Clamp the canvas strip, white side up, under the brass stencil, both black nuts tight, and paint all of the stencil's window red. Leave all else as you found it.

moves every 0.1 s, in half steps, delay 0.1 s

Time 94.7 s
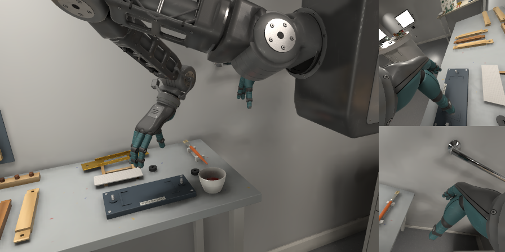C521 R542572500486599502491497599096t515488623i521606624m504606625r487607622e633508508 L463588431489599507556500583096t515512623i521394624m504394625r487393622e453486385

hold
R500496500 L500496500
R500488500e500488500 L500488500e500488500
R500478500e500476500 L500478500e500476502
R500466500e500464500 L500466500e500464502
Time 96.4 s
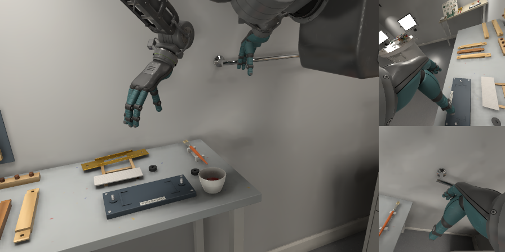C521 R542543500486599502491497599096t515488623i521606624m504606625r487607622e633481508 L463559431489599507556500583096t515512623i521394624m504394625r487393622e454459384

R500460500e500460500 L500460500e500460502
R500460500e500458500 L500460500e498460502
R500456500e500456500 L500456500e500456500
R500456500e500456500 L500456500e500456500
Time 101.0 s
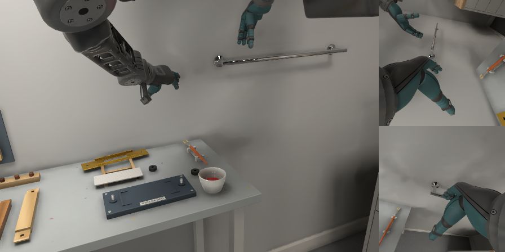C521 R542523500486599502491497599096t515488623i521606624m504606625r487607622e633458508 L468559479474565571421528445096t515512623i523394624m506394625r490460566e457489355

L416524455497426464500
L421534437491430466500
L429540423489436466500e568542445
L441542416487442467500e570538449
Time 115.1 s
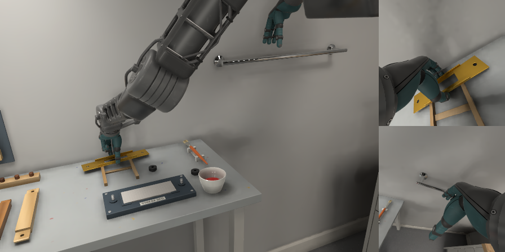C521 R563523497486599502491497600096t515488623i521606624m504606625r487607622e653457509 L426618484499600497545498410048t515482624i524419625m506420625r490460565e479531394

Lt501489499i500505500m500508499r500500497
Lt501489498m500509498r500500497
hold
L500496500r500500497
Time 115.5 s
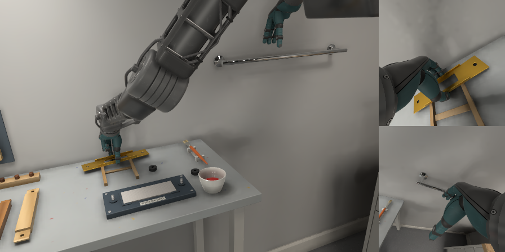C521 R563523497486599502491497600096t515488623i521606624m504606625r487607622e653457509 L426618484499600497545498410046t515482625i524420626m507421626r490460561e479531394

L502478500
L502458496
L511444478500502500500t500488498r500499498
L526444455500504500500
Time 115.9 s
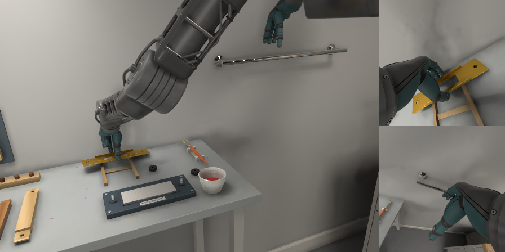C521 R563523497486599502491497600096t515488623i521606624m504606625r487607622e653457509 L426613483499600497545498411046t516482624i524420626m507421625r490460559e478531391

L547462430
L555482416500506500500r500499498
L560494410500506498500
L558494410500506498500
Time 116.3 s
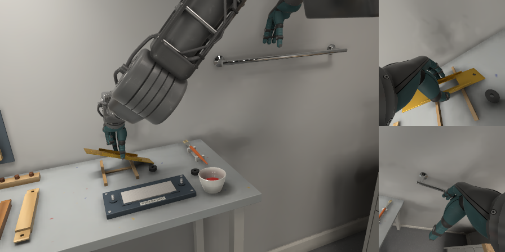C521 R563523497486599502491497600096t515488623i521606624m504606625r487607622e653457509 L436606469499600497542498409044t516481624i524422626m507421625r490458556e478529372

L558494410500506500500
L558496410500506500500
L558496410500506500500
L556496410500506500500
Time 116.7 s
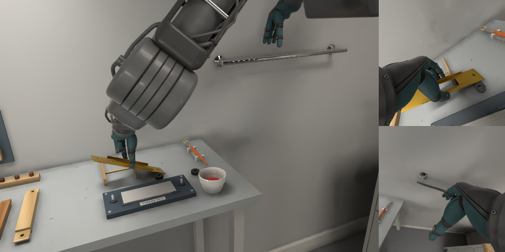C521 R563523497486599502491497600096t515488623i521606624m504606625r487607622e653457509 L446605452499600497539498408044t516481624i524423625m507421626r490458556e482523351

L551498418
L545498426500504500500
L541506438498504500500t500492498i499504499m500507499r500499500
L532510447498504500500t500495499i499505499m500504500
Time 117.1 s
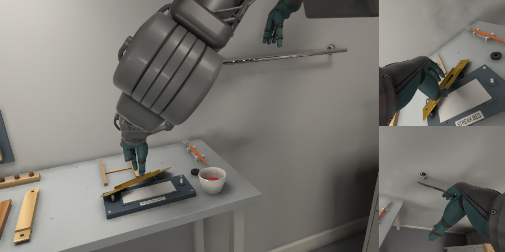C521 R563523497486599502491497600096t515488623i521606624m504606625r487607622e653457509 L458605433498600498536498407029t516471623i524424625m506429624r490458556e489516336

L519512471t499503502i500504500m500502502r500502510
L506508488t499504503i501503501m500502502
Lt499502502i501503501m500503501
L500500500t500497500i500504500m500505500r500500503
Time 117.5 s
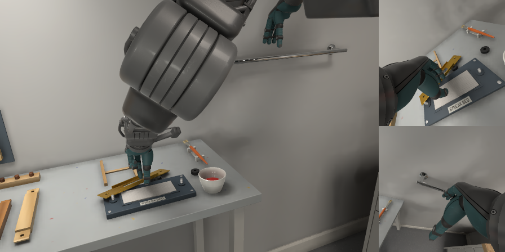C521 R563523497486599502491497600096t515488623i521606624m504606625r487607622e653457509 L461606428498600497534498406026t515472624i524429625m506432625r490460564e493514331

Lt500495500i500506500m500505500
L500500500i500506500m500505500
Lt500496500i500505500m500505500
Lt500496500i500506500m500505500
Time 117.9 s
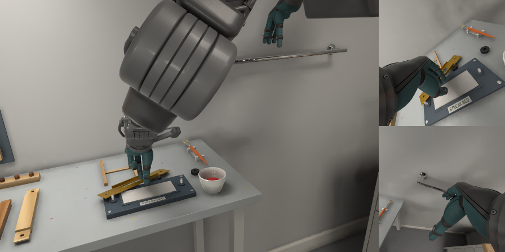C521 R563523497486599502491497600096t515488623i521606624m504606625r487607622e653457509 L461606428499600497534498406015t515467625i524436626m506439625r490460566e492514331

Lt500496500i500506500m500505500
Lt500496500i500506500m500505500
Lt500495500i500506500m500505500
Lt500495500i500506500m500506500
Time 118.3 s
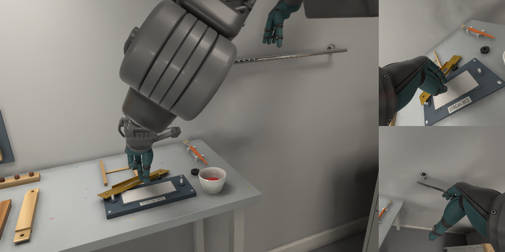C521 R563523497486599502491497600096t515488623i521606624m504606625r487607622e653457509 L461606428499600497534498406004t515463625i524443626m506445626r490460566e492514331

L498500502500498500500t500509500i500492500m500490500
L494498510496492500500t500523500i500481500m500481500
L487496519492486498500t500531500i500473500m500468500
L481494531490480496500i499481500
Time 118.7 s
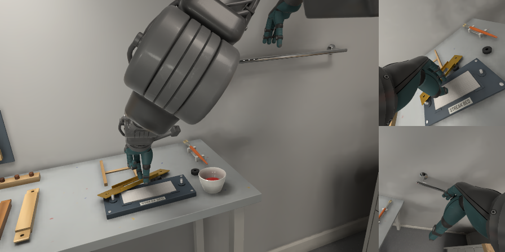C521 R563523497486599502491497600096t515488623i521606624m504606625r487607622e653457509 L461606428499600496536497407016t515469625i524437626m507438626r490460566e493515332

L474496537488474496500i500486499
L472498541484470495500
L472502541484468495500
L472504541486470497500i500499500
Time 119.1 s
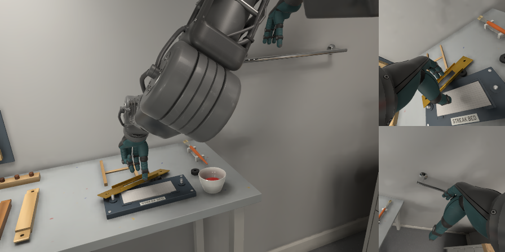C521 R563523497487599502491497600096t515488623i521606624m504606625r487607622e653457509 L455606436504599486554486417062t515492625i524415625m507415626r490460566e495524340

L477508535486474497500
L481508529488478498500
L485508523492482498500
L487506517494486498500
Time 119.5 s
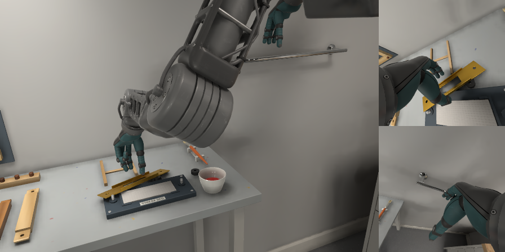C521 R563523497486599502491497600096t515488623i521606624m504606625r487607622e653457509 L451607443509597479568478430062t515492625i524414625m507414626r490460566e495532353

L492504512496492498500
L496500508498496500500
L500500502
L500500500
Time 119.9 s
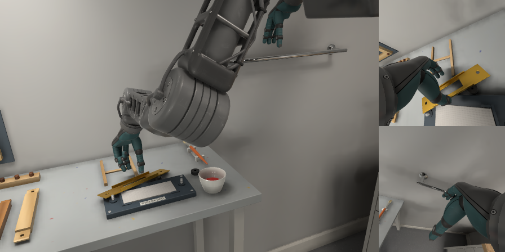C521 R563523497486599502491497599096t515488623i521606624m504606625r487607622e653457509 L450608445511597477571476434062t515492625i524414625m507414626r490460566e494535358

hold
hold
L502514496
L502528494498500500500
L504538492
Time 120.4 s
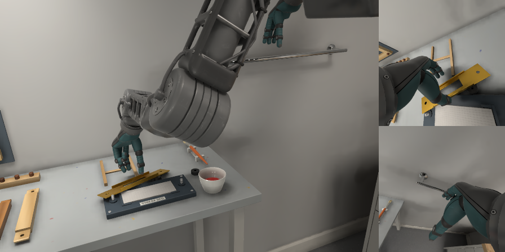C521 R563523497486599502491497600096t515488623i521606624m504606625r487607622e653457509 L450609445511597477571476434062t515492625i524414625m507414626r490460566e494535358

L502534492
L502528492
L502520494
L502512498
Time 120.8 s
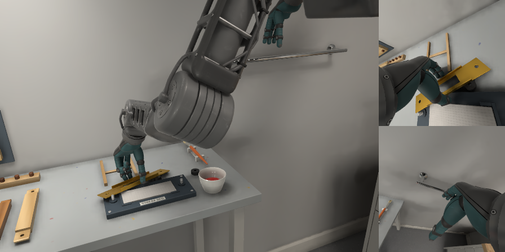C521 R563523497486599502491497600096t515488623i521606624m504606625r487607622e653457509 L450616443511596476571476434062t515492625i524414625m507414626r490460566e496536359

hold
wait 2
Lt500496500i500505500m500505500
hold
Lt500496500i500505500m500505500
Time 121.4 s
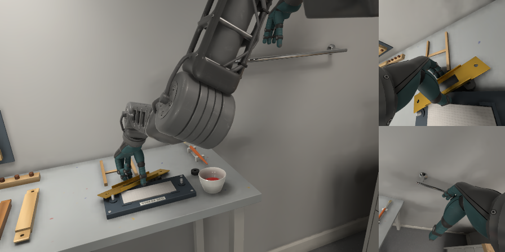C521 R563523497486599502491497600096t515488623i521606624m504606625r487607622e653457509 L451617443511596476571476434061t515491625i524415625m507415626r490460566e496536359

Lt500496500i500505500m500506500
Lt500496500i500505500m500506500
Li500505500m500506500
Lt500496500i500505500m500500499
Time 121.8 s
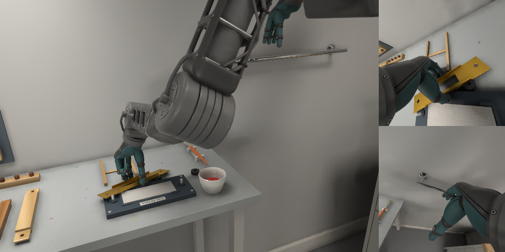C521 R563523497486599502491497600096t515488623i521606624m504606625r487607622e653457509 L450617443511596476571476434049t515486625i524422625m507422626r490460566e496536359

Li500501500m500503499
Lt500489498i499504499m500506498r500500498
Lt501483497i499507499m499509498r500500497
Lt501483497i499508499
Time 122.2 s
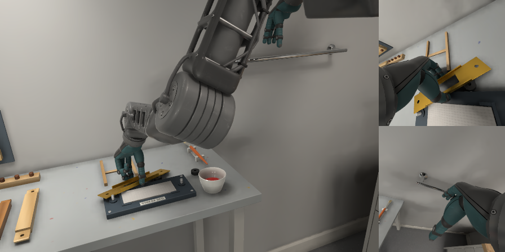C521 R563523497486599502491497600096t515488623i521606624m504606625r487607622e653457509 L451617443511596476571476434046t515485624i524423625m507423625r490460565e496536359

Lt501482497i499510498m499511497r500500497
Lt501483497r500500497
hold
Li499509499m500510498r500500497
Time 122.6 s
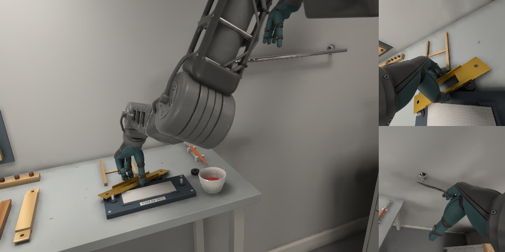C521 R563523497486599502491497600096t515488623i521606624m504606625r487607622e653457509 L451617443511596476571476434045t515484624i523424625m506424625r490459561e496536359

L500490500502504500500
L498472504504508500500
L500458500508516502500r500499498
L506452492512522502500
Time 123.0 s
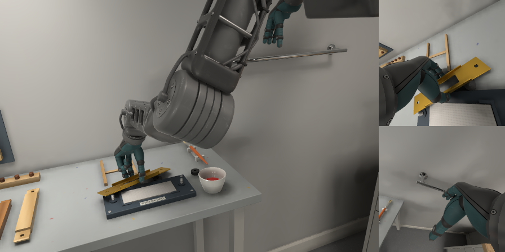C521 R563523497486599502491497600096t515488623i521606624m504606625r487607622e653457509 L450614443510597477569477431045t515484624i523424625m506424626r490459559e496535357

L521460475514528503500
L532472459516532505500t500482497r500499498
L536486451518532505500
L536492451516530503500
